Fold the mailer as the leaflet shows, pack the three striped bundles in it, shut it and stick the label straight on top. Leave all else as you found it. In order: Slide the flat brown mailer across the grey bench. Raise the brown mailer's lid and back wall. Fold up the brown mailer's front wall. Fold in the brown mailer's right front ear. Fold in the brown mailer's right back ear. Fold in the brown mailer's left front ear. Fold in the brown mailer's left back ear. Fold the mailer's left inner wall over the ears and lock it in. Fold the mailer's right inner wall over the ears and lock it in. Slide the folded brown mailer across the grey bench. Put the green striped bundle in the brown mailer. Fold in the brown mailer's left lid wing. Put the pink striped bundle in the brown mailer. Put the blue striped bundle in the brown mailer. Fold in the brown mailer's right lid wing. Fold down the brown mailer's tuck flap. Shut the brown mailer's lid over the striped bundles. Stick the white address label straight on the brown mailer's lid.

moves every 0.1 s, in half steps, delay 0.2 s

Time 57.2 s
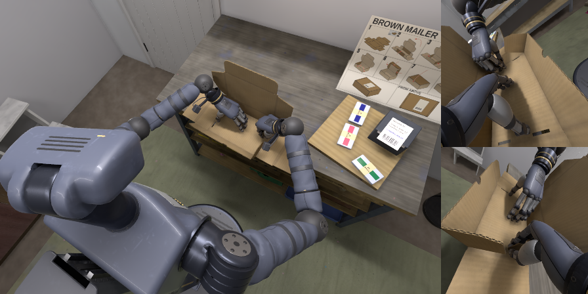C564 R520725371501600504434498575000t513539623i521551626m504553624r487553621l472553609e546692276 L485727387500600494411503545096t516511622i521394624m504393625r488393621l472395602e397694368

Lm502505501
hold
hold
Lt495495500
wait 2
Lt495495501
Lt494495501m501506502
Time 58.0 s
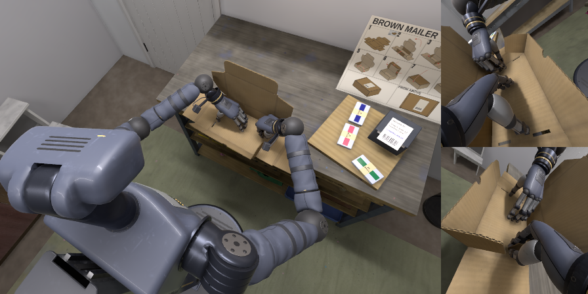C564 R520725371501600504434498575000t513539623i521551626m504553624r487553621l472553609e546692276 L485727387500600493411503545096t515511622i521394624m504393625r488393621l472395602e398694368

Lt495495501
L496524502i500501501r500502500l500501500
L502504511499506502500t499483503i500514502m500511501r500510500l501507504
L511472523499514502500t500481502i500517501m500513500r500513500l500508504
L493448522498512499500t501485501r500513500
L455446507501500496500t501491499i500510499m500510499r500513500l500509504
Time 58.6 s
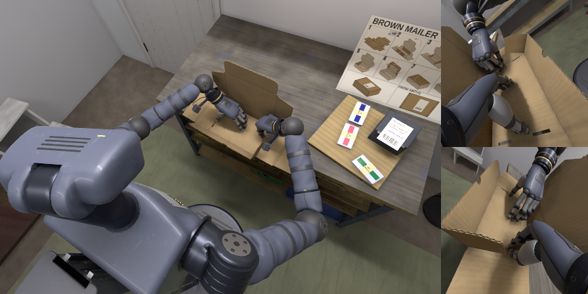C564 R520725371501600504434498575000t513539623i521551626m504553624r487553621l472553609e546692276 L485726387500600493412503547095t514507624i521399625m504396626r488397621l472398603e398693368

L426454496504492495500t501490500i500513500m500512500r500513500l500513502
L420456494504492495500t500489500i500513500m500512500r500513500l500513501
L422458492502492494500t500490500i500511500m500512500r500512500l500511500
L422462488501492496500t500493500i500505500m500512500r500505500l500504500
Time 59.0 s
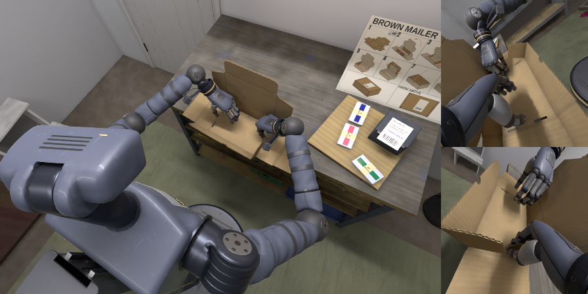C564 R520725371501600504434498575000t513539623i521551626m504553624r487553621l472553609e546692276 L477715389503600495413505548059t515489624i521417625m504413625r488415621l472412609e391691371

L421474479499492494500t500498500i500503500m500505500r500505500l500505500
L419490468496492492500t500498500m500504500l500504500
L418502460494492491500t500495499i500503500
L419506455494492491500t500500499i500499500m500501500
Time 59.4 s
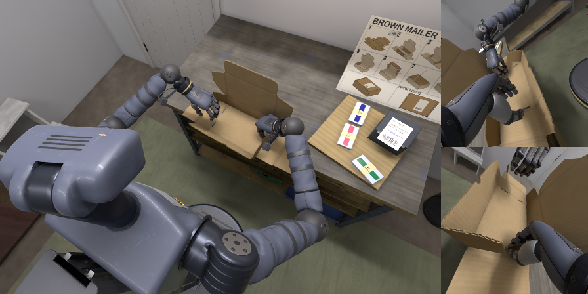C564 R520725371501600504434498575000t513539623i521551626m504553624r487553621l472553609e546692276 L462706387507600497410508544038t515479625i521427625m504426625r488425621l473422609e372691368

L426514458492494484500t501494499i500503500m500502500
L434528464488494476500t500501500i500499500m500501500
L447540474487494471500
L460546480486496468500t500503501i500499500
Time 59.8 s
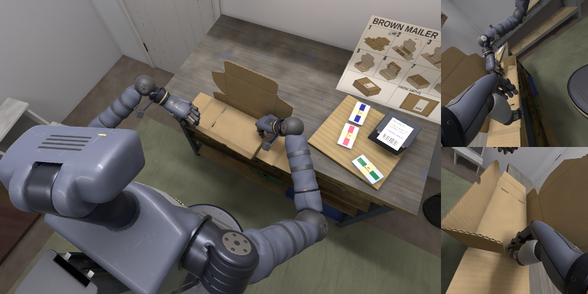C564 R520725371501600504434498575000t513539623i521551626m504553624r487553621l472553609e546692276 L442706376518598494409519537033t515476624i521429625m504428625r488428621l472426609e349691355

L475554497486498468500
L489562515488498469500
L511550535494500478500
L532526551500500490500
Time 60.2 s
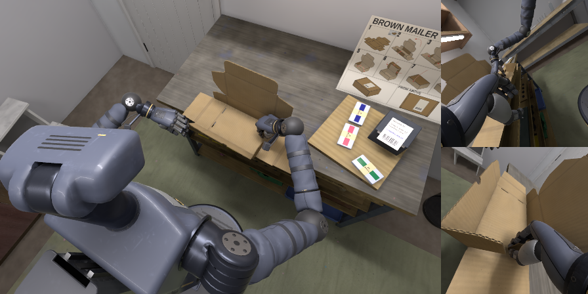C564 R520725371501600504434498575000t513539623i521551626m504553624r487553621l472553609e546692276 L433714371541590486416544531034t515478624i521429625m504429625r488428621l472426609e338694337

L545508560502500497500
L548502560502500497500
L551504555502502497500
L557502551501502496500r499500501
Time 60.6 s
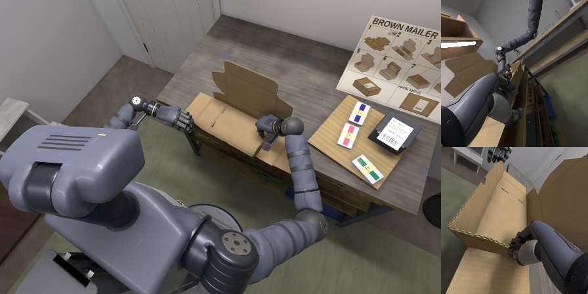C564 R520725371501600504434498575000t513539623i521551626m504553624r487553621l472553609e546692276 L438720381552584484422554530034t515478625i521429625m504429625r488428621l472425609e347700339

L563498543500504493500l501501500
L568494532501510491500
L570496516501518488500
L570502499499522487500
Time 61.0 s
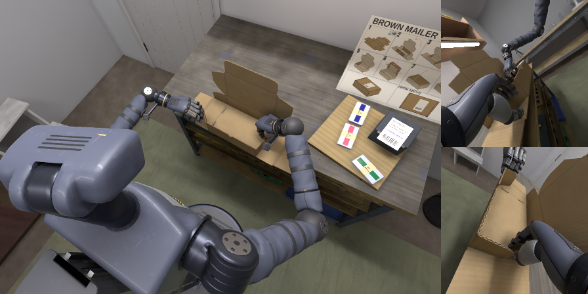C564 R520725371501600504434498575000t513539623i521551626m504553624r487553621l472553609e546692276 L450719392556581484425558532034t515478625i521429625m504429625r488429622l472426609e360702349

L560508479497526488500
L544514457494528491500
L527518443493526492500i500498501
L513518438495524494500
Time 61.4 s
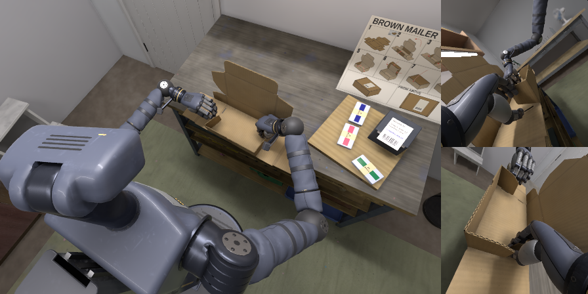C564 R520725371501600504434498575000t513539623i521551626m504553624r487553621l472553609e546692276 L464718391560575474437565543034t515478625i521430625m504429625r487428622l473426609e376703356

L506514455496518495500
L503510480i501499500
L502506497
hold
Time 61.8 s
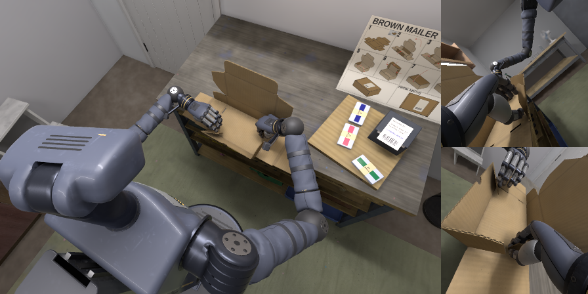C564 R520725371501600504434498575000t513539623i521551626m504553624r487553621l472553609e546692276 L468720379558571461449570551034t515478625i521429626m504429625r487428622l473426609e380705354

hold
Li499501500
hold
hold
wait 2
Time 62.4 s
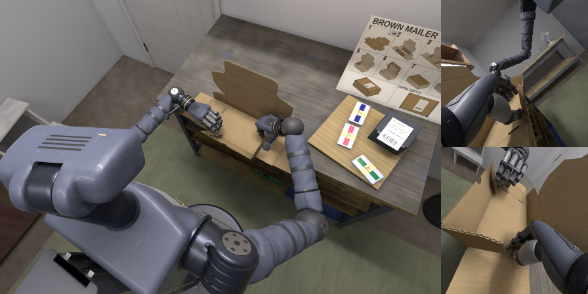C564 R520725371501600504434498575000t513539623i521551626m504553624r487553621l472553609e546692276 L468721378558571460450570551034t514478625i521429626m504429625r487428622l473426609e380705354

Lt502499500
L503506502
hold
L504506501
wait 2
L500502507502498501500t502501500
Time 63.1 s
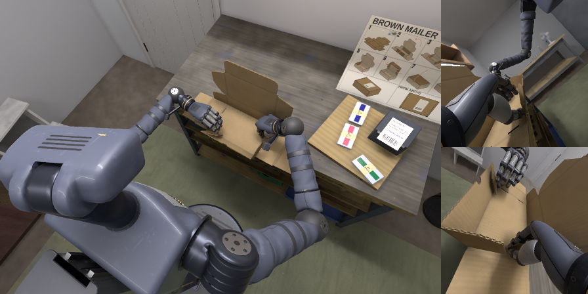C564 R520725371501600504434498575000t513539623i521551626m504553624r487553621l472553609e546692276 L468721378558571460449570551033t515477624i521429626m504429625r487428622l473426609e380705354

L491496533504486505500
L480490562506472509500
L470488575505468514500t499500500e458484514
L467488575505468516500e460478518
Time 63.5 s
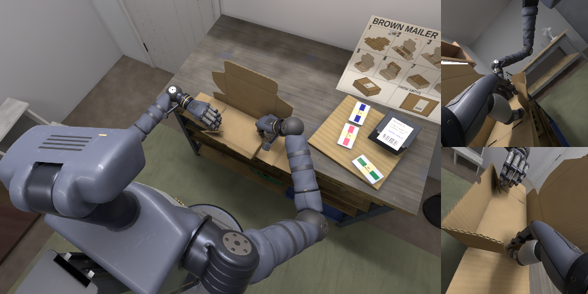C564 R520725371501600504434498575000t513539623i521551626m504553624r487553621l472553609e546692276 L466720383559573466444568548034t516478625i521429626m504429625r487428622l473426609e379705354

L460490572503474522500
L453496567502480528500
L458498574500484530500
L473500584503484530500
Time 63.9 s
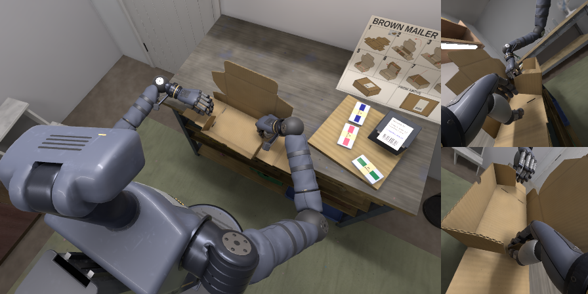C564 R520725371501600504434498575000t513539623i521551626m504553624r487553621l472553609e546692276 L457717399553582480426557536034t515478624i521429626m504429625r487428622l473426609e371700358

L490502595505484524500
L506502596506484519500
L526504593505484514500
L543510586504482505500
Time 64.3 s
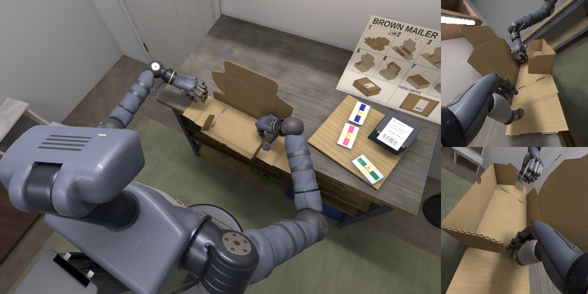C564 R520725371501600504434498575000t513539623i521551626m504553624r487553621l472553609e546692276 L451717418538592488413540527034t515478624i521429626m504429625r487428622l473426609e371692367

L558514577500484497500
L567514561499486492500
L569516518497498480500
L560518472496512475500
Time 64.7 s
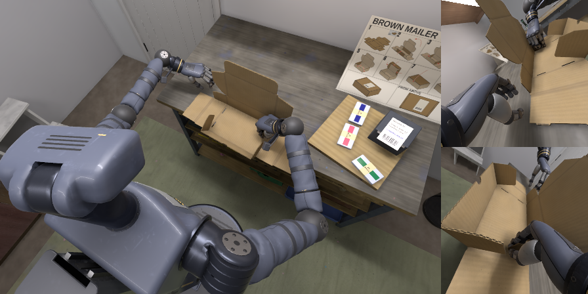C564 R520725371501600504434498575000t513539623i521551626m504553624r487553621l472553609e546692276 L460718436537592492409538517034t515478624i521429626m504429625r487428622l473426609e386684376

L528514448498518479500
L494506441497518488500
L473502438498516493500
L473500436498512496500e442542467
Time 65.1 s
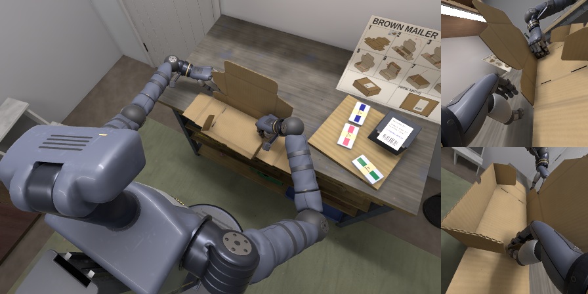C564 R520725371501600504434498575000t513539623i521551626m504553624r487553621l472553609e546692276 L469720430550586487417552523034t515478624i521429626m504429625r487428622l473426609e396684376

L484500431496508495500e441542462
L494498426496504492500i501500500
L509500427495502489500
L524502431494500488500
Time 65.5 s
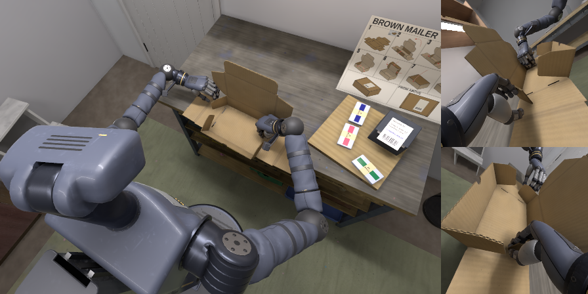C564 R520725371501600504434498575000t513539623i521551626m504553624r487553621l472553609e546692276 L465719415552583482422555528034t515478624i520429626m504429625r487428622l473426609e384694368

L543506435493502485500i501495500
L564512440495502484500i502490502
L585518451493500485500i502484503m500491503
R499546487 L603522454492500487500i502482504m500489504
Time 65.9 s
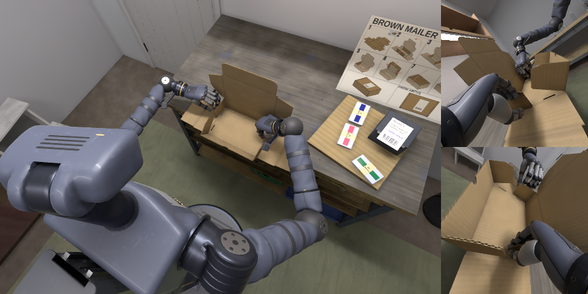C564 R520726370502600503434499575000t512538624i521549625m504552623r487553621l472553609e546692275 L468717403561577481428564525022t515478625i520443621m504440621r487429622l473426609e378702358

L585520468i501479505m501487505r500494501
L562522473i501473507m501482507
L524512498i500492502m500489503r500492501
R496544492 L502512504i499503500m499498501r500499500l499499500
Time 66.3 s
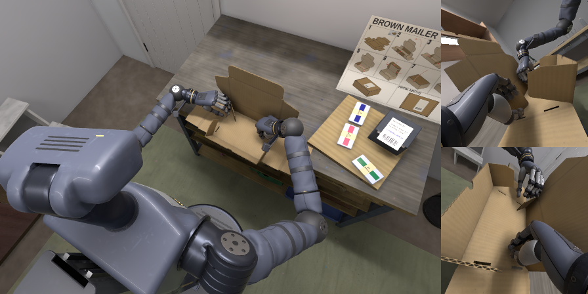C564 R520726370501600503435498576000t509539623i521549625m504552624r488552621l475552608e546693275 L482718396569570479434572521034t515478625i522427625m504432624r487430621l473427609e386707353

Li499506500m499502500r500501500
Li499505499r500502500l499499500
R496544492 L506512505
hold
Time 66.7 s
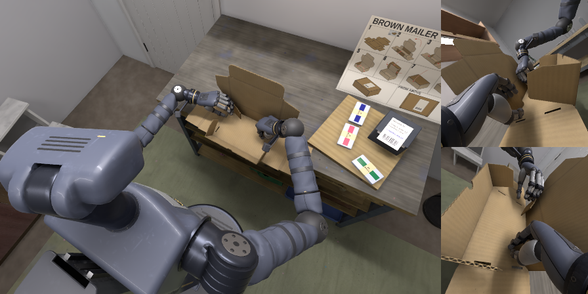C564 R520726370500600504435498576000t509539623i521549625m504552624r488552621l475552608e546693275 L482718396568570479433571522036t515478625i521427626m504428626r487427622l473427609e387707353

R496544492
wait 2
R496544492 L473508517500504510500
L439504532504506518500
R496544492 L424502546504504518500
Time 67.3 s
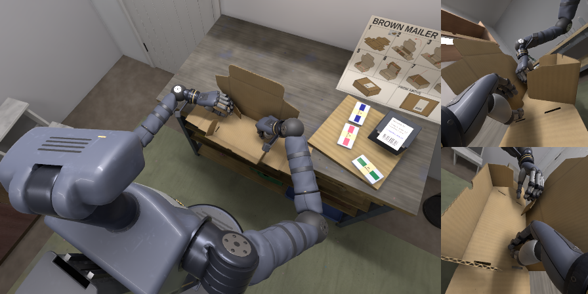C564 R520726370501600503435498576000t509539623i521549625m504552624r488552621l475551608e546693275 L481718396568571479433571522035t515478625i521429625m504428626r487428622l472425609e387707353

L427498553504500515500l500501500
L440498565502494511500
L456500577501490506500
L479506586499488504500
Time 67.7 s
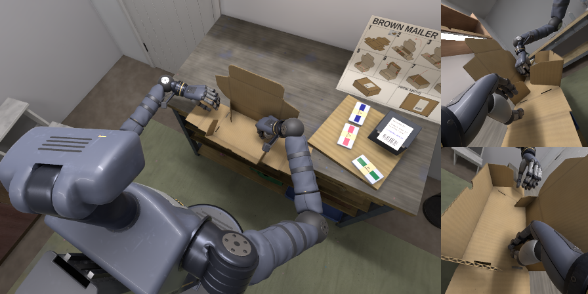C564 R520726370501600504435498576000t509539623i521549625m504552624r488552621l475551608e546693275 L464718405558579481425561526035t515478625i521429625m504428626r487428622l472426609e378702358

L499508586499486504500
L507506555500490503500
L505506521
hold
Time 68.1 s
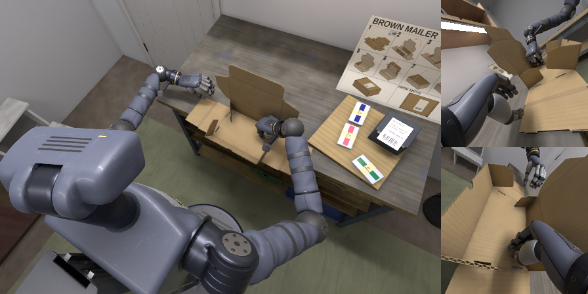C564 R520726370501600503435498576000t509539623i521549625m504552624r488552621l475551608e546693275 L460717422558580486422559518035t515478625i521429625m504428626r487428622l472426609e381695366

hold
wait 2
L501508506
hold
hold
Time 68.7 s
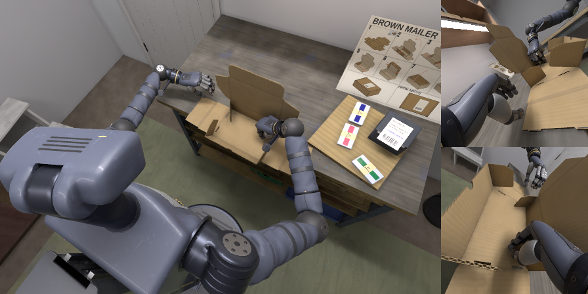C564 R520726370501600504435498576000t509539623i521549625m504552624r488552621l475551608e546693275 L460717423558581487421559518035t515478625i521429625m504428626r487428622l472426609e382695367

L504506505
hold
hold
R496532492 L529516518500496500500
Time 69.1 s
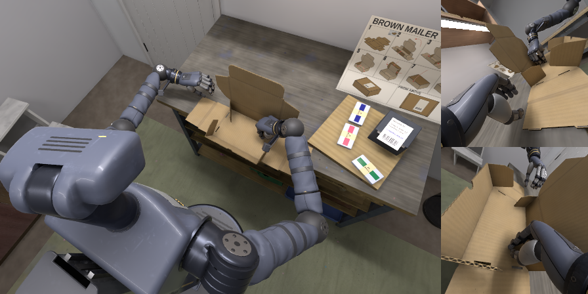C564 R520726370501600503435498576000t509539623i521549625m504552624r488552621l475551608e546693275 L460718423558581487421559518035t515478625i521429625m504428626r487428622l472426609e382694367

R496520492 L551528532500492500500
R496508492 L539534524
R496498492 L513532509
R494494495 L499520502
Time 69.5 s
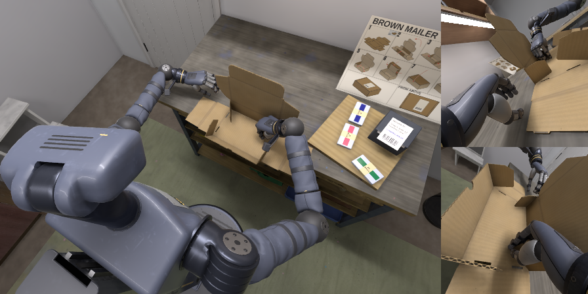C564 R520726369501600502434499576000t509540623i521548625m503553624r488552621l474552608e546693275 L467721427558581489421559515035t515478625i521429625m504428626r487428622l472426609e387693369

Rt507512496m501496498r500499500
Rt506510497i499495498
Rt506507498i499496498 Lt499505500
Rm500496499
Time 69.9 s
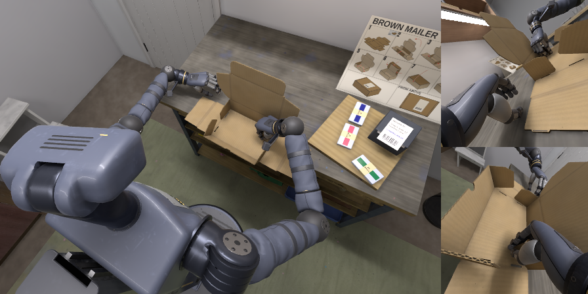C564 R519725368500600500434500575000t510541623i521548625m504554625r488552621l473552609e546692275 L467724428558581489421559516031t515474624i521429625m504428626r487428622l472426609e390693370

Lt499506501
R501504498i500496499
Lt499507501
Lt499507501
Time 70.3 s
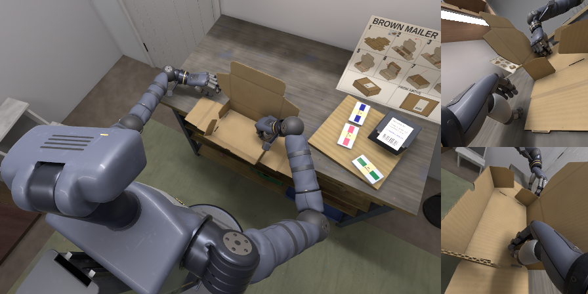C564 R519725368500600500434500575000t510541623i521548624m504554625r488551621l473552609e546692275 L467724428558581489421559516032t515475624i521429625m504428626r487428622l472426609e390693370

Lt499507501
Rt504508498m501495498 Lt499508501
hold
R502506497 L493510492499498502500
R507506490 L480510480499494502500t499509501e459522478
R511504485t504510497i499496498 L470510470500494500500
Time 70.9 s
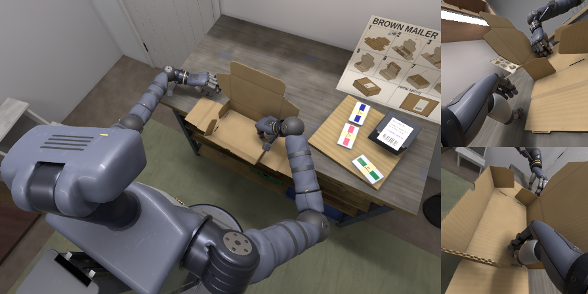C564 R519725368500600500434500575000t510541623i521548625m504553625r488551621l473552609e546692275 L467724428558581489421559516032t515476624i521429625m504428626r487428622l472426609e390692370

R513502482t504511496i499495498m500494497 L466510465500494500500t501510502
R512510487t504513496r500498499 L468496466
R506522495t505514495 L466474468498500499500t503511502
R503528500 L456470463498504496500
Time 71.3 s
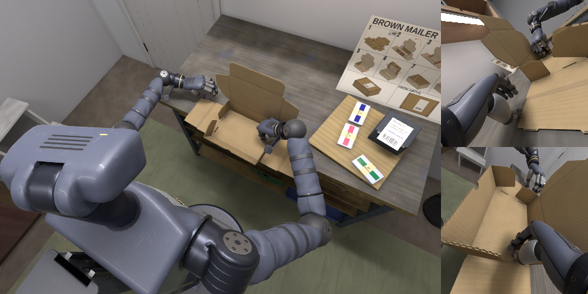C564 R521725365500600500434500575000t510541623i521547624m504554625r487553622l472552609e548692272 L463724423558581492420559512032t513475624i521429625m504428626r487428622l472426609e381698364

R503528500r501497499 L438486450498506493500t502501500
R504534498t507515495i499494498m500496499r501498500 L429504438498508493500t500494499
R504540498 L426510436496510495500t500493499
R504542498 L427510437496510495500
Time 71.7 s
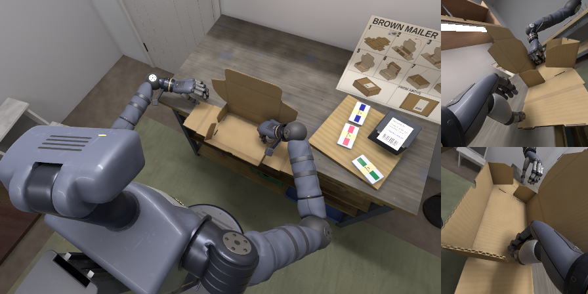C564 R521726365501600502434499575000t510540623i521546624m504553625r487553621l473553609e547692271 L452718414560579491422561513042t515485626i521429625m504428626r487428622l472426609e369701357

R506544499 L428510440498508493500t500497499
L428512440499508494500e434496444
L429512438498510496500
L445508453497508498500
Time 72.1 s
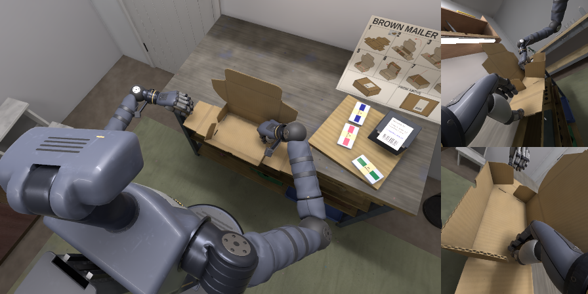C564 R521726365501600502434499575000t510541623i521546624m504553625r488553622l472553609e547692271 L435719399563576486426565517035t515478625i521429625m504428626r487428622l472426609e354703344

L477506481497504498500
hold
hold
hold
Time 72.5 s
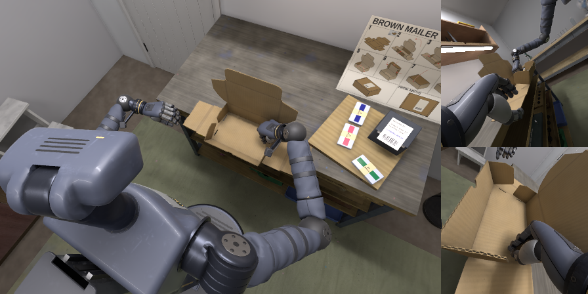C564 R521726365501600502434499575000t510541623i521546624m504553625r488553622l472553609e547692271 L423720388565574483429567520034t515478624i521429625m504428626r487428622l472426609e345701335

hold
hold
L507506508
hold
L505504506
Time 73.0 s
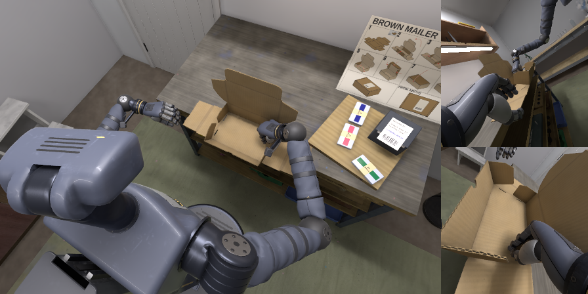C564 R521726365501600502434499575000t510541623i521546624m504553625r488553622l472553609e547692271 L424720388565574482429567520034t515478624i521429625m504428626r487428622l472426609e345701335

hold
hold
hold
Le480480510
Le463462520
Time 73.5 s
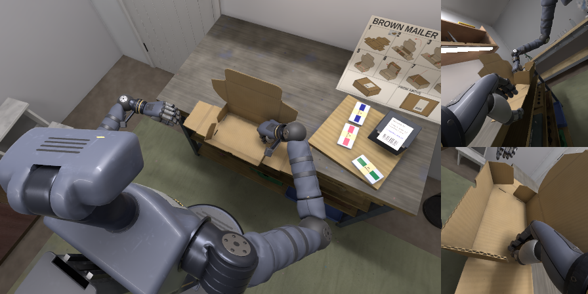C564 R521726365501600502434499575000t510540623i521546624m504553625r488553622l472553609e547692271 L424720388565574482429567520034t515478624i521429625m504428626r487428622l472426609e345701335

Le461454523
Le465454524
Le472460522
hold
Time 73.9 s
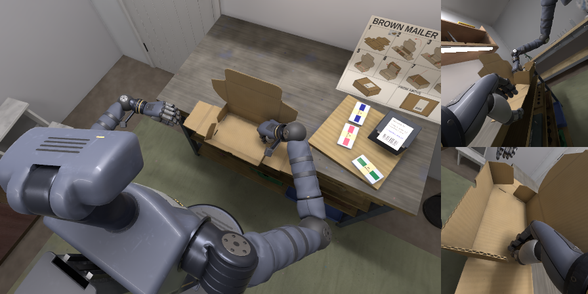C564 R521726365501600502434499575000t510540623i521546624m504553625r488553622l472553609e547692271 L424720388565574482429567520034t515478624i521429625m504428626r487428622l472426609e339695338

hold
hold
L477544508495500489500t500507500i500494500m500494499r500494500l500494500
R506546499 L455582514493500480500t500515500i500485500m500485499r500486500l500486500
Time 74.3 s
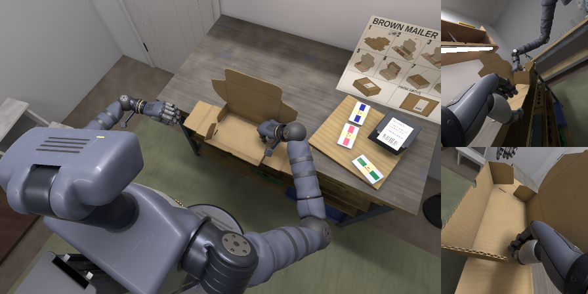C564 R521726365501600502434499575000t510540623i521546624m504553625r488553622l472553609e547692271 L424720388565574482429567520034t515478624i521429625m504428626r487428622l472426609e336690341

L472600524494498481500t500522500i500478500m500479500r500480500l501483499
L505596534497498490500m500484500r500484500l501488498e566538526
L538582530498502496500e569528538
L557560524t500503500l500496499
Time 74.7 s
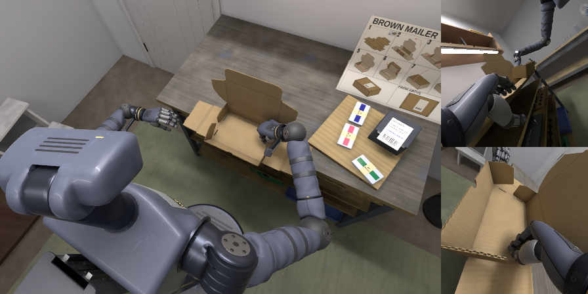C564 R521726365502600502434499575000t510540623i521546624m504553625r488553622l472553609e547692271 L418735391574565481438576517070t515495624i521410626m504410625r487411622l472409609e342697339

L563528512500502503500
L562500500499504504500
L544470497501506506500
L526450499502504507500m500498500
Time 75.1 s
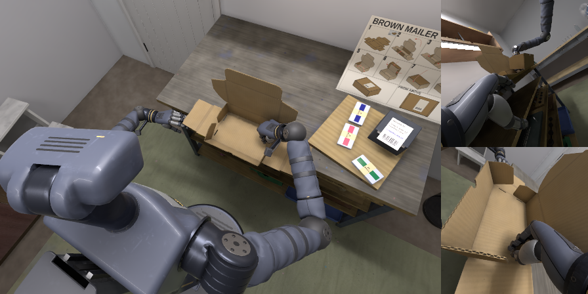C564 R521726365502600502434499575000t510540623i521546624m504553625r488553622l472553609e547692271 L428744394574564479439577518080t515501624i521406625m504407625r487406622l473406607e355702346

L520440497503504510500
L522438494502504511500
L524438491504500515500e459470505
L528438486504494518500e455466504
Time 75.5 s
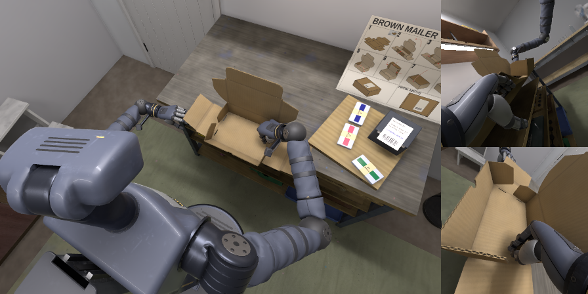C564 R521726365501600503434499575000t510540623i520545624m504553624r488553622l472553609e547692271 L434732392569569477435573522080t515501624i521405625m504406625r487406622l473406607e352700346

L534446478503484517500m501497500e451468492
L538452471504474515500m501496500
R508548493 L543460465502468514500m500495500
L550468459502466511500i501498500
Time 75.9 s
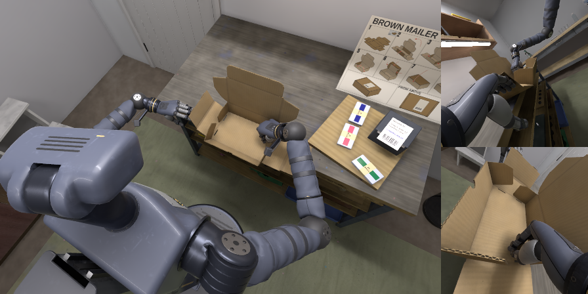C564 R521726365501600503434498575000t510541623i520545624m504553624r488552621l472553609e547692271 L438721389562577483426564520079t515501624i521406625m504408626r487406622l473406607e343693346

L551478458501464506500
L548484458502464501500m500501500
L542494464503470500500
L536498467505478496500i501496499m501499499
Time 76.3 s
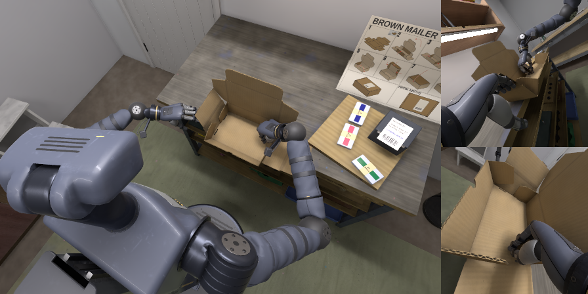C564 R521726365501600503434499575000t510542623i520545624m503554624r488553622l472553609e547693271 L447712380558581502419558497080t515501624i521408626m503405626r487406622l473406607e333686343

L534500468506480495500i502495499
L536506464508478493500m502499499
L538510466510472493500i503494499
L546514461511468495500i504494500m503499500
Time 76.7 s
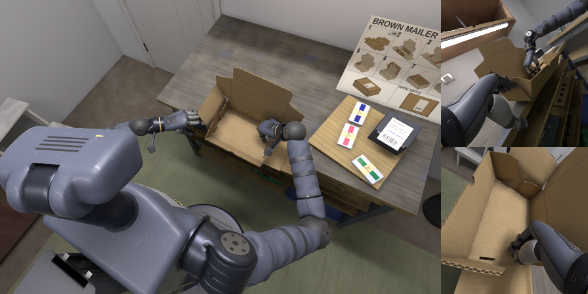C564 R521725365501600503434498575000t510541623i520544623m504553624r488552622l472552609e547692271 L453710373561578516424563484079t515501624i519408625m502406625r487406622l473406607e331686339

L558520461510466500500i507493500
L570522469504472508500i510494500
R510558493 L577520482497480515500i511496500m504498500e630552417
L575522503488494523500i514497501m504498500e604540494
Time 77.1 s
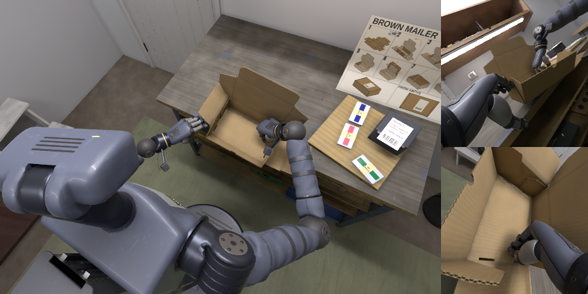C564 R521725365501600503434499575000t510539624i520542623m504552623r488551621l472552609e548692271 L458709368561571536435571472081t515501624i514405624m503407625r487406622l473406607e348708305

L570528519481504533500i516498501m504499500e578534562
R509562491 L570530526478510536500i518499502e562528602
L572534528478512536500i520499502m503500501e555522617
L574538524480516535500i521499501m501499500e553514613
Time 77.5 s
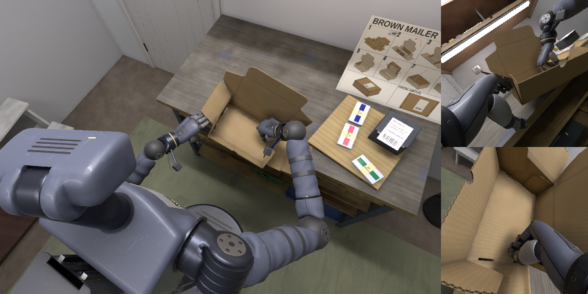C564 R521724366501600504434498575000t509538624i520541622m504551623r488551621l472552609e548692271 L464705370551575541437566459081t515501624i511404624m502406625r487406622l473405607e367716296

L573542519481518533500i523498501e551506599
L567544507484518528500i524497501m500498500
Li526496501
Li527496500
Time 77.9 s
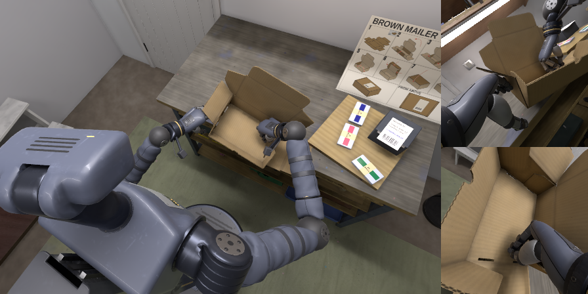C564 R521724366502600504434498575000t509537624i520540622m504550622r488551621l472552609e548692271 L468704377544582536431556455078t515501624i512408625m501407625r487406622l473405607e374719312

Li528497500m500499500
R509562491 L550538479
R508558493 L529536491495512511500i528497500
R505552494 L504534505499504502500
